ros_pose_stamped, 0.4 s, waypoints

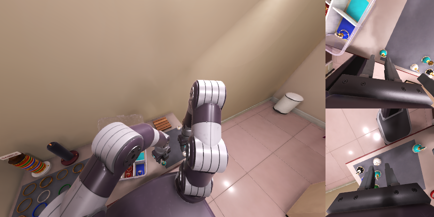R 242 -311 938, -12 4 -99, 21 98 2, 30. L 250 -145 940, 0 1 -100, 20 -98 -1, 30. Base. Camera 14 -39 1617, 64 -32 -70, -44 -90 0
right_pose: {position: {x: 0.2420, y: -0.3114, z: 0.9381}, orientation: {x: -0.105, y: -0.992, z: -0.015, w: 0.062}}
right_gripper: {position: 0.0304}
left_pose: {position: {x: 0.2502, y: -0.1448, z: 0.9405}, orientation: {x: -0.995, y: -0.103, z: -0.001, w: 0.007}}
left_gripper: {position: 0.0299}
base: {forward: 0.0000, left: 0.0000, turn_left: 0.000}

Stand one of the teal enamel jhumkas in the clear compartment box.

right_pose: {position: {x: 0.2376, y: -0.3249, z: 0.9241}, orientation: {x: -0.103, y: -0.993, z: -0.009, w: 0.064}}
left_pose: {position: {x: 0.2503, y: -0.1582, z: 0.9245}, orientation: {x: -0.996, y: -0.089, z: 0.002, w: 0.004}}
base: {forward: 0.0005, left: -0.0002, turn_left: -0.001}
